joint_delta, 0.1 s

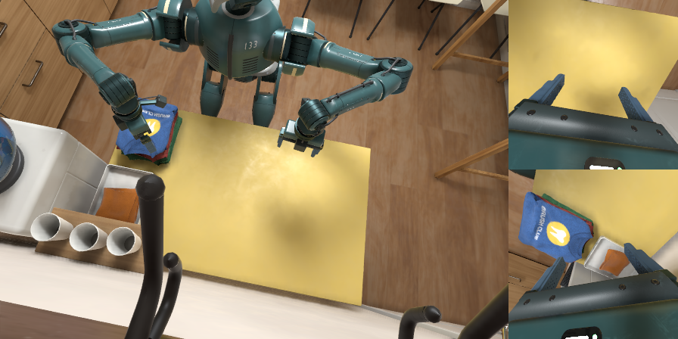R joints 113 41 -88 94 -73 105 -78, 462 -194 1015, 4 0 -100, 73 68 3, 108. L joints 131 60 -112 112 114 -96 45, 389 271 978, 0 0 -100, 9 100 0, 101. Torso joints 262. Base. Camera 776 159 1796, -33 -1 -94, -19 98 6

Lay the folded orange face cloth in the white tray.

R524504500546543501469500 L519507508511516482509504 B500500500
